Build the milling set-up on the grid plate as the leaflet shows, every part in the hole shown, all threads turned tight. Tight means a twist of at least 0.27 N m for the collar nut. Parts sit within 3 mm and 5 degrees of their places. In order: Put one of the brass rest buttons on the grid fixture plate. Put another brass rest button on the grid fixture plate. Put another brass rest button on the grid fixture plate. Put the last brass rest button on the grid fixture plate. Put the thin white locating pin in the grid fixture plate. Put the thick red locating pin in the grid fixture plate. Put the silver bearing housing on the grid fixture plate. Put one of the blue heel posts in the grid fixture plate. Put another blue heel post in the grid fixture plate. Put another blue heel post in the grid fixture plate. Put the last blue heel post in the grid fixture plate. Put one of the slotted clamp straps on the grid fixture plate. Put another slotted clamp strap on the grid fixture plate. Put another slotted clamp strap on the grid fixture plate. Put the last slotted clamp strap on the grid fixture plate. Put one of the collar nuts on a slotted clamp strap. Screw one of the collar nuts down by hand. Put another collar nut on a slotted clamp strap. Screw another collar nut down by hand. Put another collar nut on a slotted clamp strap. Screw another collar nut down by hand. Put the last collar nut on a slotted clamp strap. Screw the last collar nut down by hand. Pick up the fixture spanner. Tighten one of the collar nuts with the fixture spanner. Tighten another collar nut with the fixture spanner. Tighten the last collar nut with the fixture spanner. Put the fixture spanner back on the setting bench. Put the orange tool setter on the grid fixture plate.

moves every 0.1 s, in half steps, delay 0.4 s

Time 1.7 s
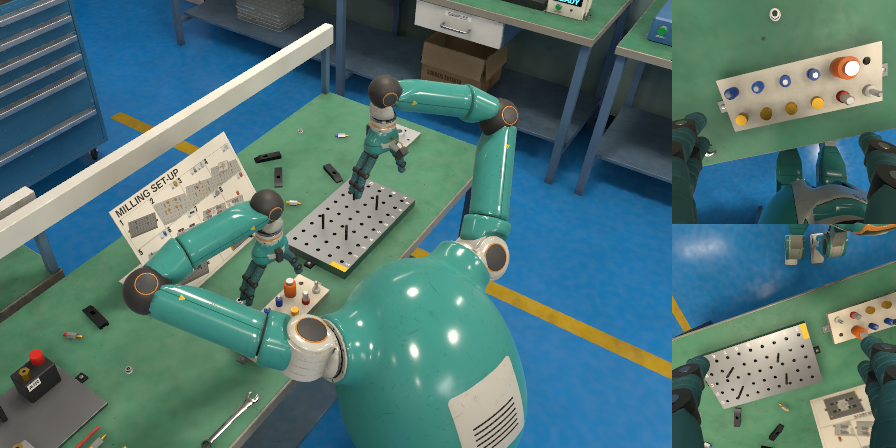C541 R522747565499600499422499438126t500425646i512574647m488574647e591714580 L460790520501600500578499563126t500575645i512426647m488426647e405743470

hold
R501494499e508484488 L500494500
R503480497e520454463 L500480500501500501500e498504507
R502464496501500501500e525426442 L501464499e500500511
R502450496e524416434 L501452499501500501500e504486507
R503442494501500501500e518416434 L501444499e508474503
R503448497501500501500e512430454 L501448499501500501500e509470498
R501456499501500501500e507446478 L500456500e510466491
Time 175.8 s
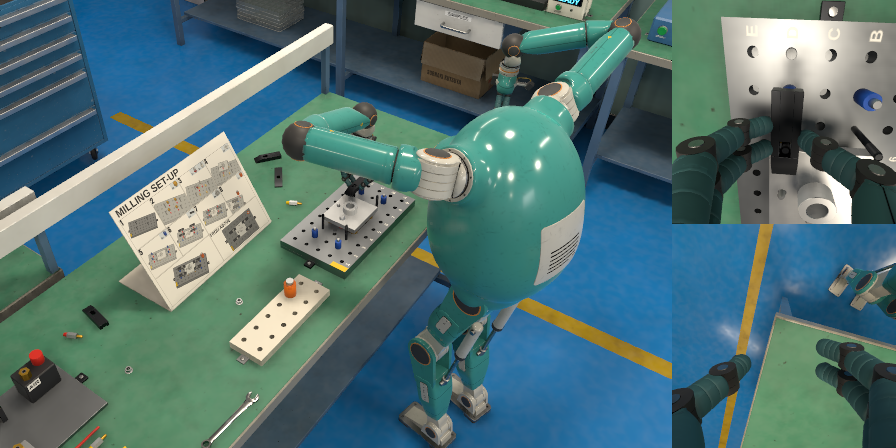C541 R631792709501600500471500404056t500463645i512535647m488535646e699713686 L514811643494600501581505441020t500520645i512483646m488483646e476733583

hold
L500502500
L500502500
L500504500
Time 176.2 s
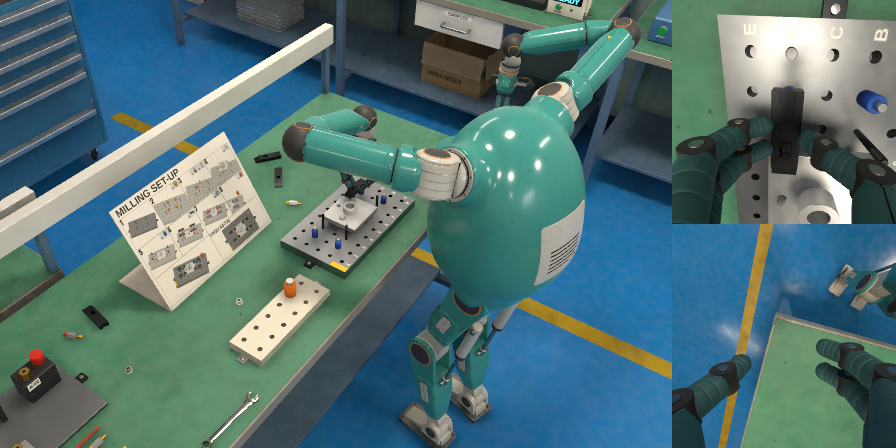C541 R631792709501600500471500404056t500463645i512535647m488535646e699713686 L514813643494600501581505441020t500520645i512483646m488483646e476734583

hold
L500498500
L500496500
hold
hold
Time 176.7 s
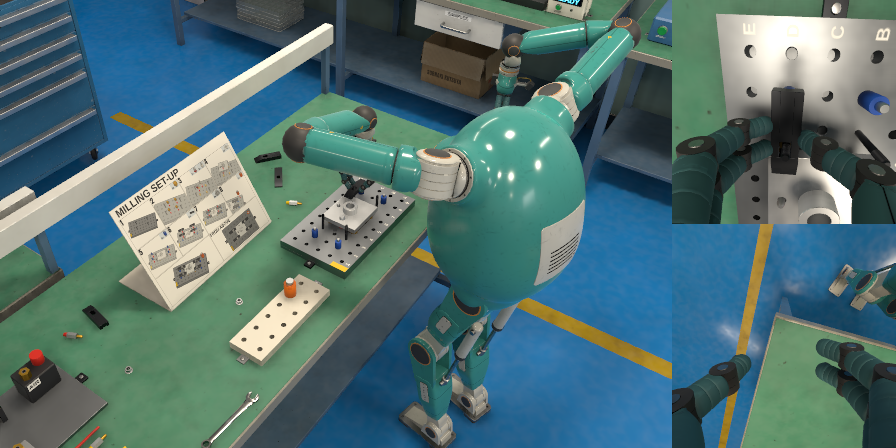C541 R631792709501600500471500404056t500463645i512535647m488535646e699713686 L514813643494600501581505441019t500520645i512483646m488483646e476734583

hold
hold
Lt500490497i500506498m500509497
L500498500t500498499i500502499m500502499
Lt500501500i500499500m500499500
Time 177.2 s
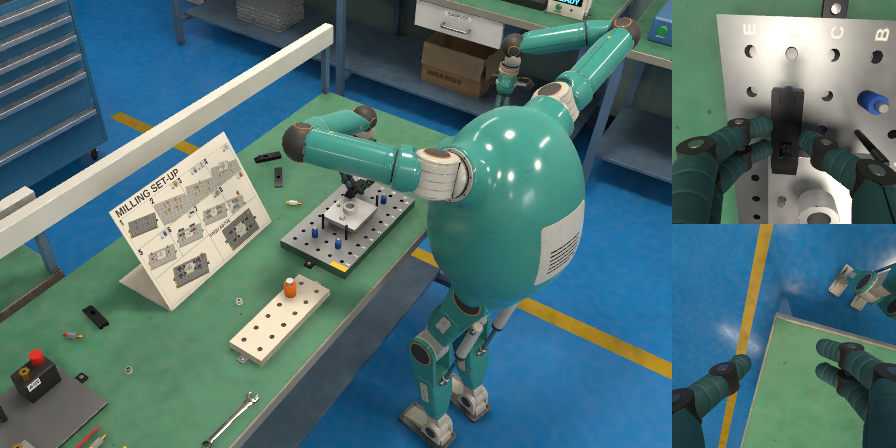C541 R631792709501600500471500404056t500463645i512535647m488535646e699713686 L514813643494600501581505441019t500520645i512483646m488484646e476734583

Lt500502500i500498500m500498500
Lt500503500i500496500m500497500
Lt500505500i500494500m500493500
Lt500508500i500491500m500490500
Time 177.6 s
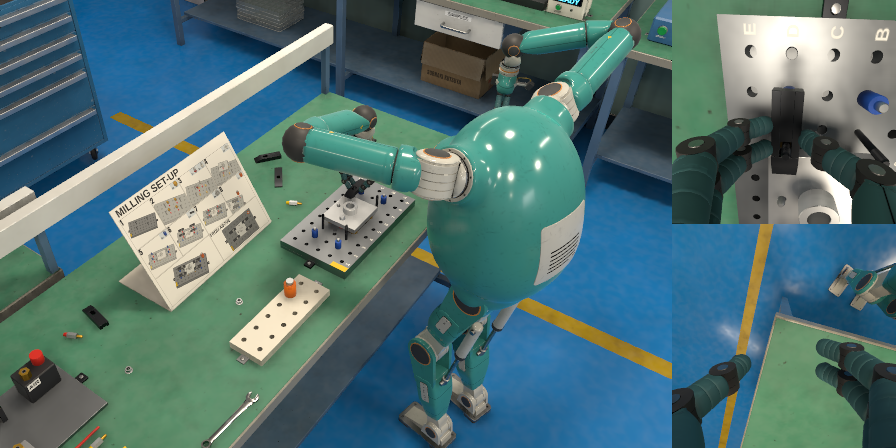C541 R631792709501600500471500404056t500463645i512535647m488535646e699713686 L514813643494600501581505441021t500521645i512483646m488483646e476734583

Lt500505500
hold
hold
hold
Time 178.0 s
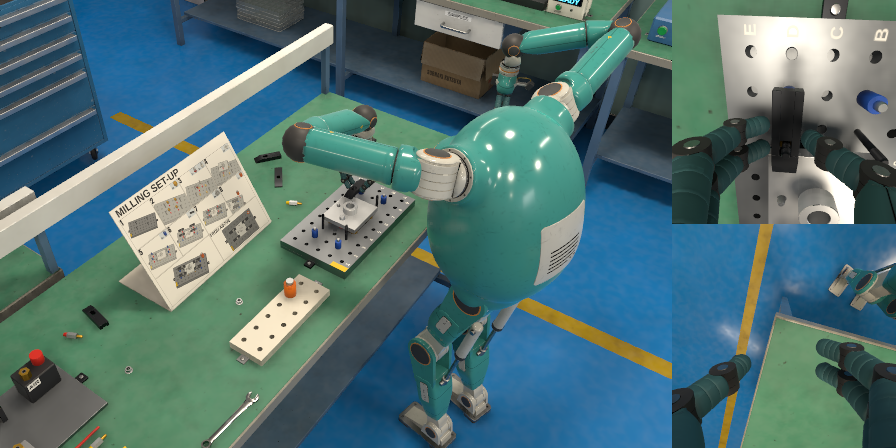C541 R631792709501600500471500404056t500463645i512535647m488535646e699713686 L514813643494600501581505441028t500525645i512479646m488479646e476734583

hold
Li500499500
hold
L500502500
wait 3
L502474499
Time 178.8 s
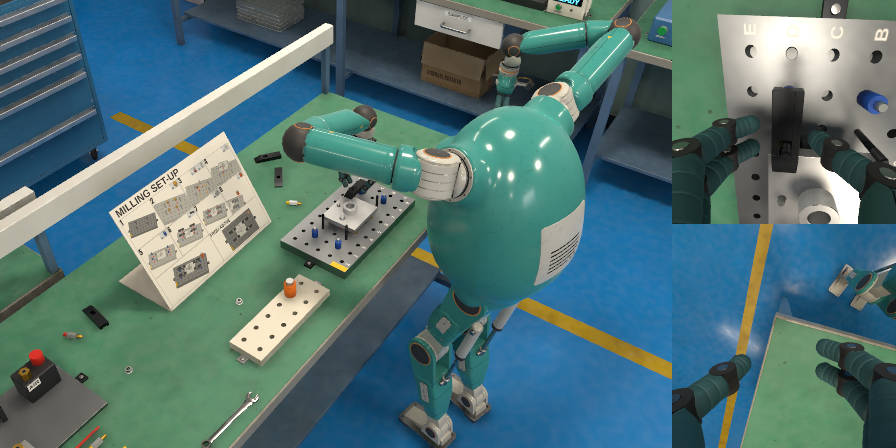C541 R631792709501600500471500404056t500463645i512535647m488535646e699713686 L514813643494600501581505441041t500530645i512471646m488471646e476734583

L502450499501500497500
L500446500500500493500
L497458499498500489500
L498476501498502492500
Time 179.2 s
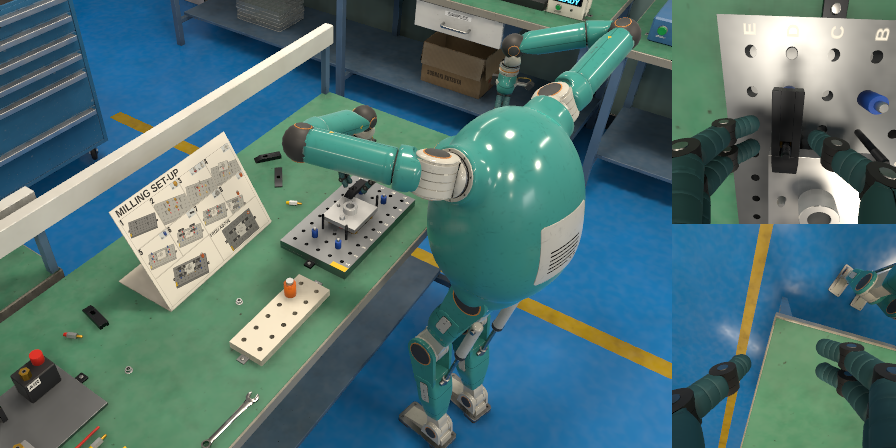C541 R631792709501600500471500404056t500463645i512535647m488535646e699713686 L514813643494600500581505441041t500530645i512471646m488471646e476734583

hold
hold
hold
hold
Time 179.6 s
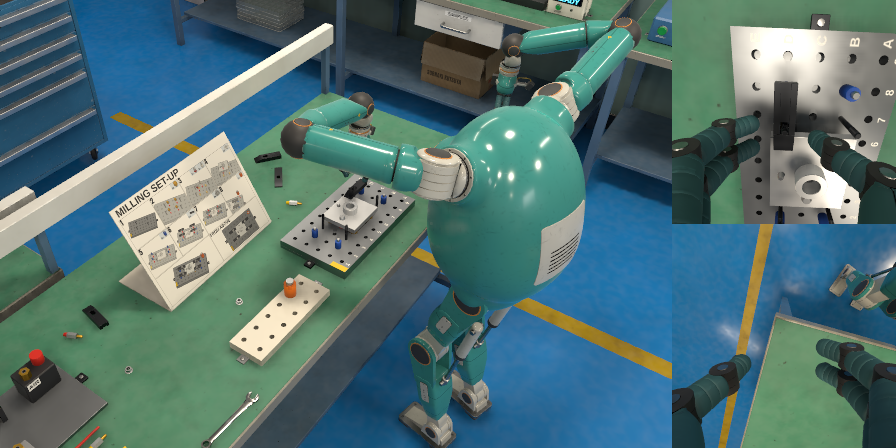C541 R631792709500600500471500404056t500463645i512535647m488535646e699713686 L514802643500600500581500441041t500530645i512471646m488471646e475729580

B501497497
B502491491
B503484484
L504500502 B505477478
B506472473
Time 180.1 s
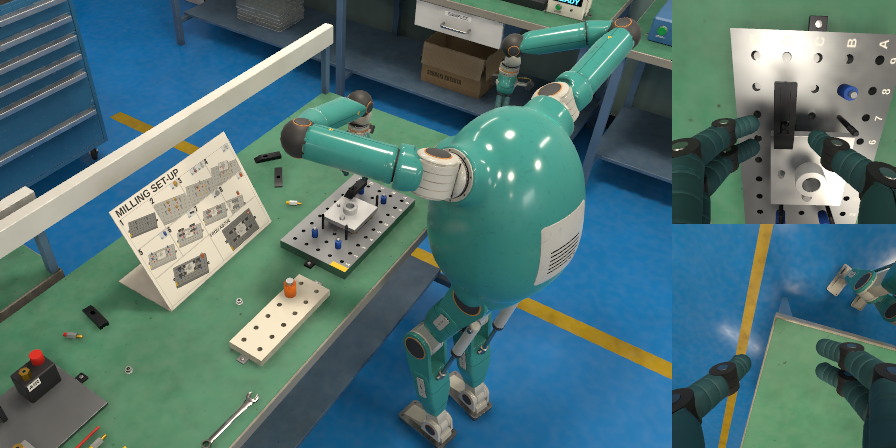C541 R631792709501600500471500404056t500463645i512535647m488535646e699713686 L514802643500600500581500441041t500530645i512471646m488471646e475728580

B506469470
B506468467
B506467466
B507467467
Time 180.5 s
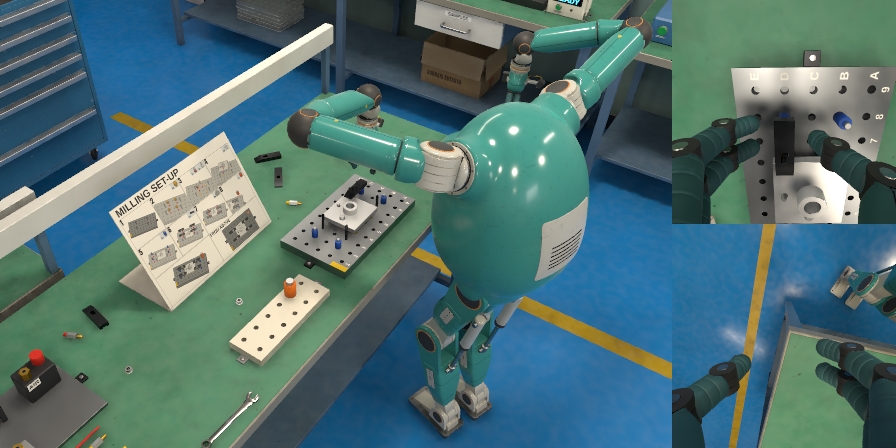C541 R642792714501600500466500406056t500463645i512535647m488535646e707713687 L522802654500600500577500436041t500530645i512471646m488471646e479728591

B506468469
B506471472
B505476476
B504482481
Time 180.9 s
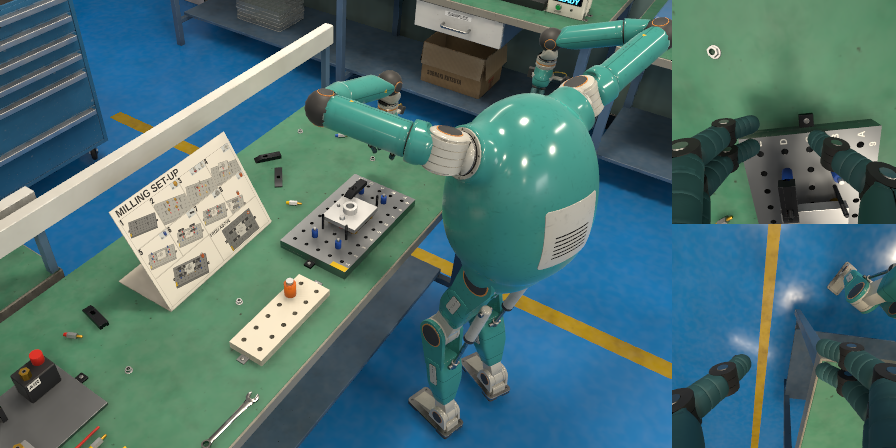C541 R664792721500600500457500410056t500463645i512535647m488535646e725713687 L538802673500600500570500429041t500530645i512471646m488471646e489729614

B502488488
B501494494
hold
hold
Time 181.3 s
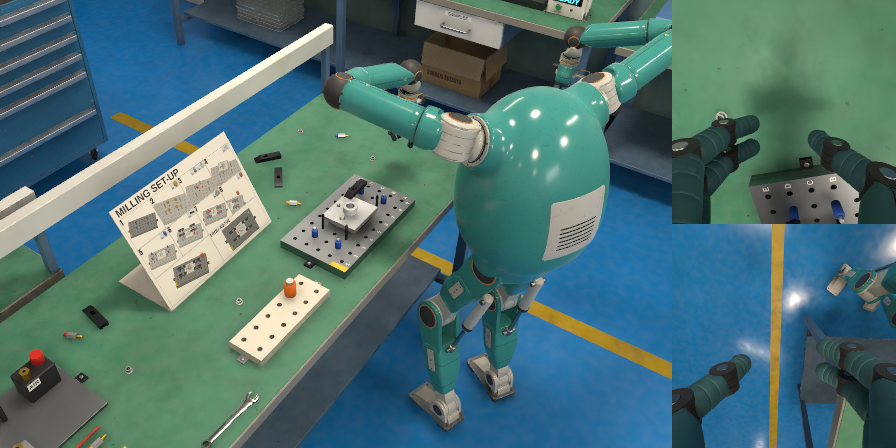C541 R683792725500600500449500414056t500463645i512535647m488535646e742713686 L554802688500600500564500423041t500530645i512471646m488471646e500728634

hold
hold
hold
L473500496500492500500
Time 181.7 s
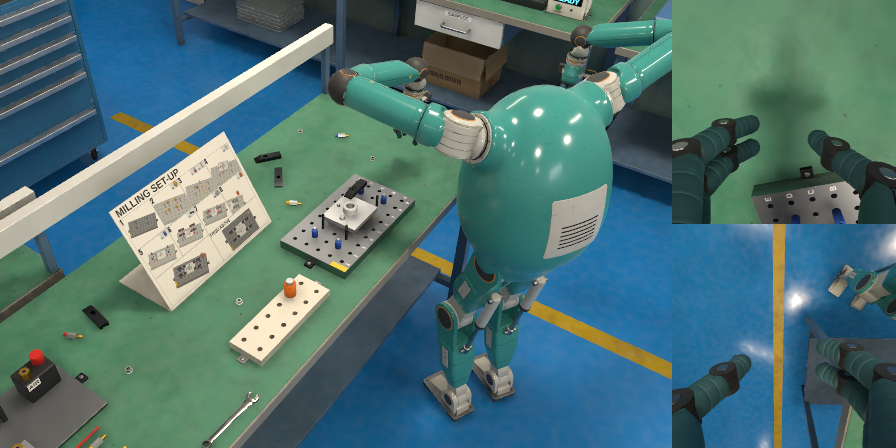C541 R687792725500600500448500415056t500463645i512535647m488535646e746713685 L556802690500600500563500422041t500530645i512471646m488471646e503728639

L441504491501484501500
L419510487501480501500
L410516486500476500500
L402516487499474501500
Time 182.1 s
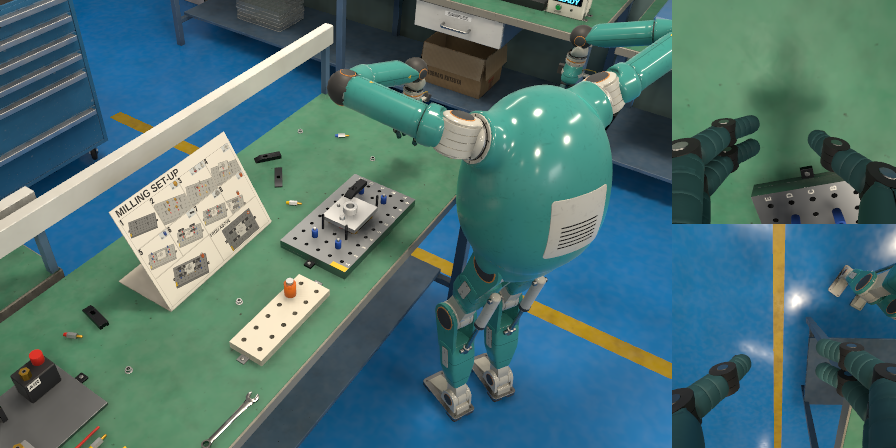C541 R686792725500600500448500415056t500463645i512535647m488535646e746713685 L556802690500600500563500423041t500530645i512471646m488471646e503728639

L401516486500474503500
L401514486501474501500
L401514486501472501500e487494453
L401514486500472503500
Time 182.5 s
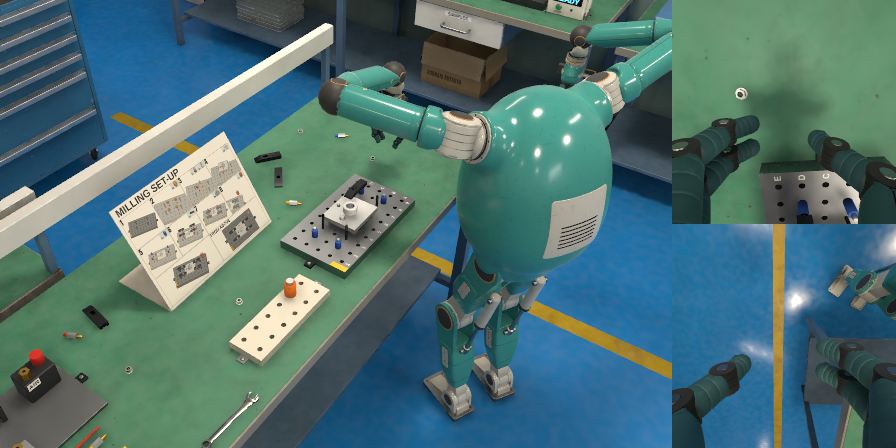C541 R686792725500600500448500415056t500463645i512535647m488535646e746713685 L537804687500600500576500435041t500530645i512471646m488471646e497729628

L402514484500474503500
L402516484501474501500
L401516486501474501500
L402514487500474503500
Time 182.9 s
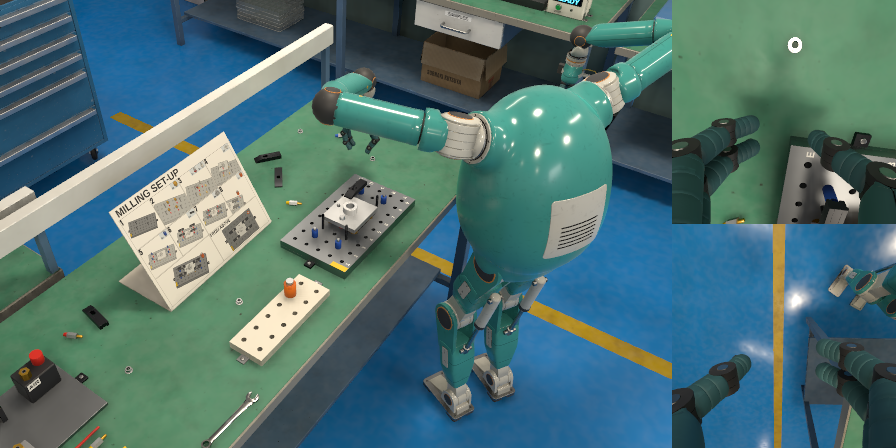C541 R686792725500600500448500415056t500463645i512535647m488535646e746713685 L515808684498600500588502452041t500530645i512471646m488471646e493729617

L402514487500474503500
L401514486501474501500
L401514486503474503500
L404516486503474503500
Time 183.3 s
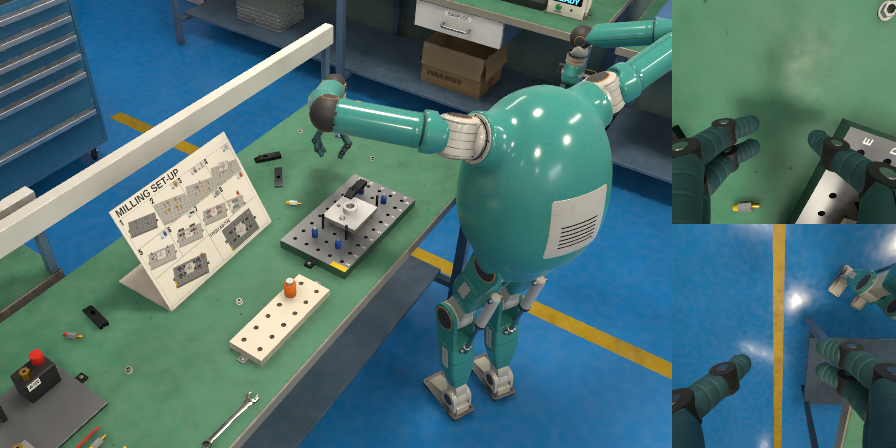C541 R686792725500600500448500415056t500463645i512535647m488535646e746713685 L493811681497600500595502470041t500530645i512471646m488471646e492730610

L407514486501474501500
L421512489500478503500e503512523
L439508493500484503500
L469504497501492501500
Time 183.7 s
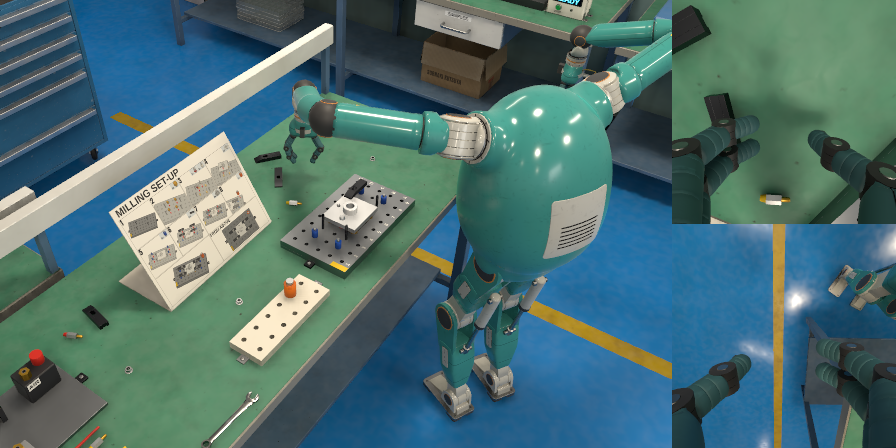C541 R686792725500600500448500415056t500463645i512535647m488535646e746713685 L471814678496600500599504490041t500530645i512471646m488471646e491733608

hold
L500500500
hold
L499502501
